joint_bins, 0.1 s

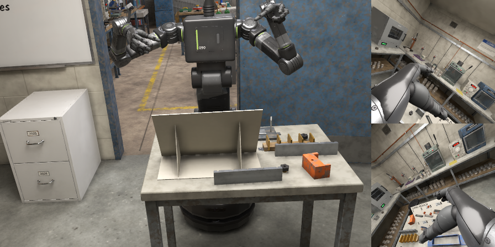R joints 63 52 -28 96 -91 59 -115, 550 -211 486, 14 91 -38, 99 -15 -1, 96, tips 15 -12 123, 21 106 124, 4 106 125, -13 107 122, -28 104 102. L joints 52 36 -1 134 25 -95 97, 471 277 559, 82 -52 -23, -56 -80 -21, 96, tips 15 12 123, 24 -105 124, 6 -106 125, -10 -40 66, -22 -39 60. Torso joints 375. Base. Camera 2041 114 765, -91 -13 -40, -11 99 -7

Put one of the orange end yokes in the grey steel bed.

129 128 128 128 128 128 128 255 128 128 128 128 128 128 128 128 128 128 128 128 128 128 128 129 124 118 122 128 131 116 255 128 128 128 128 128 128 128 128 128 128 128 128 128 128 128 127 128 128 128
